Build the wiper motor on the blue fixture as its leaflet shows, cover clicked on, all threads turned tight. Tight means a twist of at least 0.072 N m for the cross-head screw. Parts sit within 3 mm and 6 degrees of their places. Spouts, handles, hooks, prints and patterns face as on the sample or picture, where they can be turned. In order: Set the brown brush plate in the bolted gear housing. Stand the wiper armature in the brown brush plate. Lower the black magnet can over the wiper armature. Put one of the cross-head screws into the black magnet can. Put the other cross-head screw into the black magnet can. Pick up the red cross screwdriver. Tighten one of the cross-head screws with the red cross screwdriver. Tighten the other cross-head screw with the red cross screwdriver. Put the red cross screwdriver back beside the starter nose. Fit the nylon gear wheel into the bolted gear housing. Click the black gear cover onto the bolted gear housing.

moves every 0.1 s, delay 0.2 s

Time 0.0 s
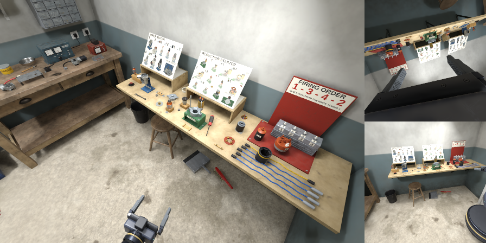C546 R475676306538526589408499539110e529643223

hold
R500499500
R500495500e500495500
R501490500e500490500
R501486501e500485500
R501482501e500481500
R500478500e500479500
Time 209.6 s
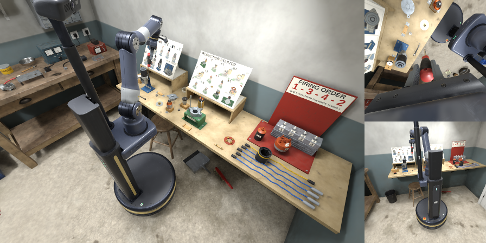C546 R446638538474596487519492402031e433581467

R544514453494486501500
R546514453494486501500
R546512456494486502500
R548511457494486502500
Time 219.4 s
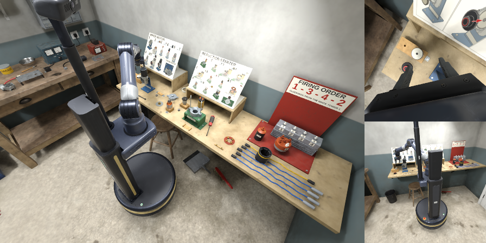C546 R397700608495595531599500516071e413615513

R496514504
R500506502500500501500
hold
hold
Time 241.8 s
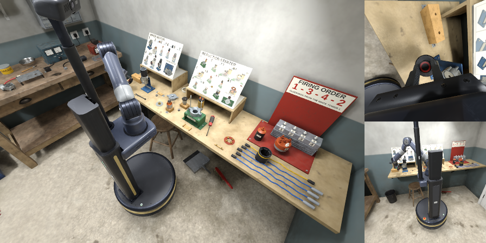C546 R384708575545573552539432562030e389604495

R513498475505479470500
R517498482506479471500
R521497490506479472500
R527498500505481474500
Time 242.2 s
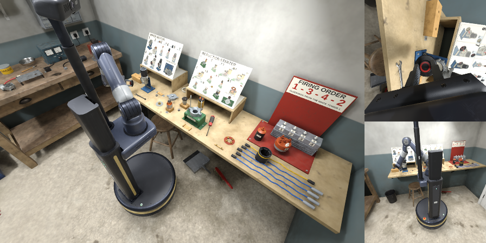C546 R390706564552545573486420559030e384605492

R531499508504484478500
R528500515503489485500
R523500518501494492500
R517500515
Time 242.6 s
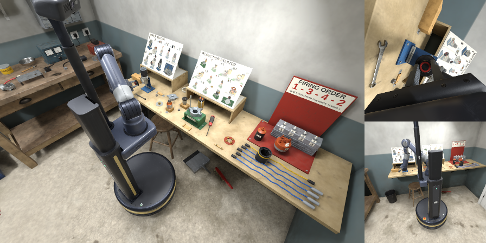C546 R401706568544524587448428546030e387610500

R511499510
R505499504
R502499501
hold
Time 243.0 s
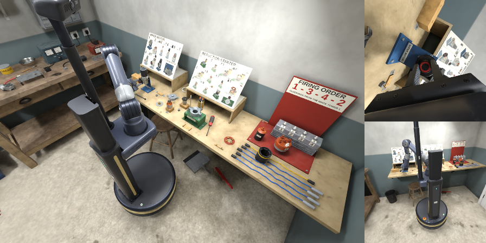C546 R406706573542523587446429545030e392611503

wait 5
R501500500
R502500501501500499500
R504500502
R504499503
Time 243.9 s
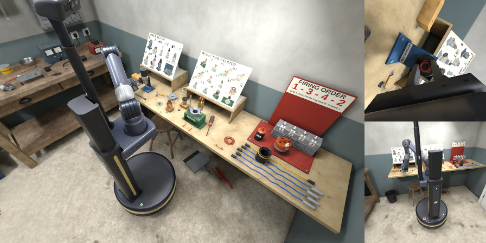C546 R407706573543523588445429545030e392611504

R504499503
R504499503
R505500504
R504500503
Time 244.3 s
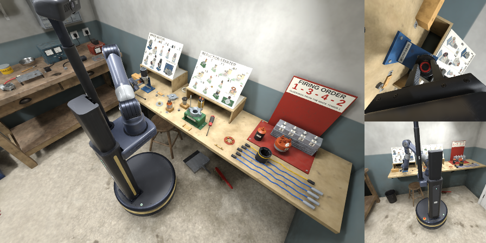C546 R408706575543522588445429545030e394611505

R503499502
hold
hold
hold
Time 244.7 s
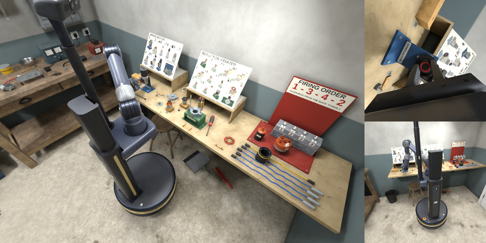C546 R409706576543522588445430545030e394611505

R502500502
R503500503
R504500505
R506500506
R507500508
R508501510
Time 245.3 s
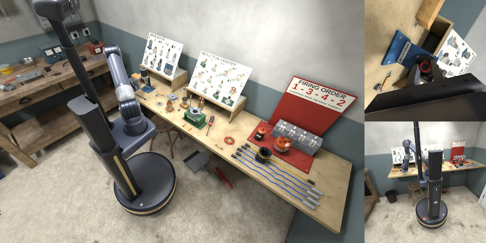C546 R409706576543522588445430545030e395612506

R508501511
R509502512
hold
R508501511
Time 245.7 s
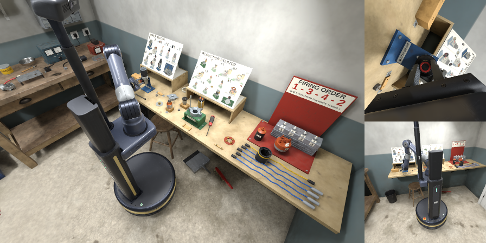C546 R410706577542522588445430545031e395612506

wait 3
R507501509
R505500506
R503500504
R502500501
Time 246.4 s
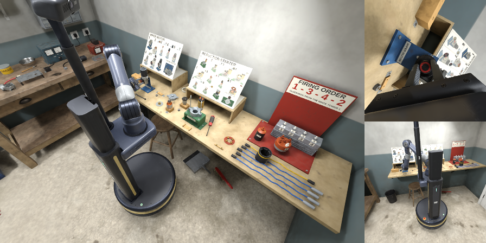C546 R410706577543523588445430545030e395612506

R501499500
hold
R501499499
hold
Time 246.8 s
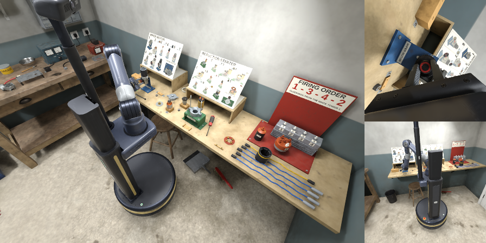C546 R410706577543523588445430545030e395612506

R500499498
hold
hold
R500499498
R500499498501500500500
hold
hold
R499499498501500500516
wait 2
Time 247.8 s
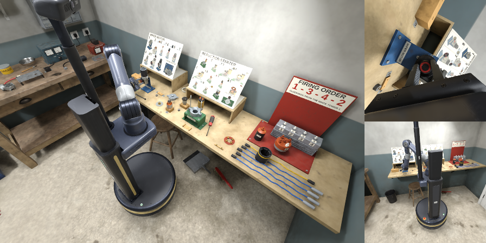C546 R410706577543523588445429545031e395612505

hold
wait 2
R500499498
R498499496
R494499491
